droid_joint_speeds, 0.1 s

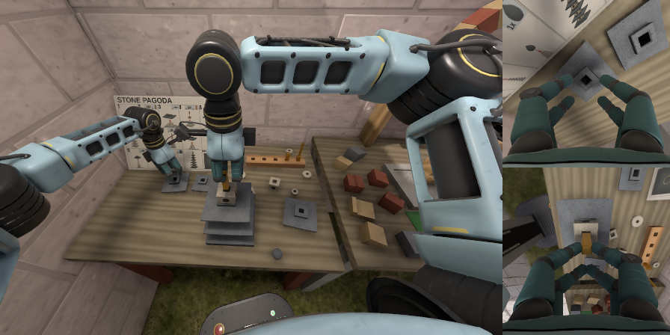R joints 118 25 -93 106 116 -92 97, 383 -32 961, 2 -1 -100, 96 -29 2, 8, tips 18 -11 131, 19 13 131, -19 6 128, -19 -5 128. L joints 92 23 -103 56 -82 81 -111, 606 179 777, 0 0 -100, -80 -60 0, 36, tips 19 26 131, 19 -26 131, -19 -26 131, -19 26 131. Torso joints 553. Base. Camera 132 -18 1252, 66 -16 -73, -23 -97 0

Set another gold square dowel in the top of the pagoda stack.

[0.02, -0.01, -0.15, 0.07, -0.02, 0.16, 0.00, 1.00, 0.000, 0.000, 0.000, 0.000, 0.000, 0.000, 0.000, 0.000, 0.000, 0.000, 0.000, 0.000, -0.01, 0.00, 0.00, 0.00, 0.00, -0.01, 0.00, 0.68, 0.000, 0.000, 0.000, 0.000, 0.000, 0.000, 0.000, 0.000, 0.000, 0.000, 0.000, 0.000, 0.008, 0.000, 0.000, 0.00]
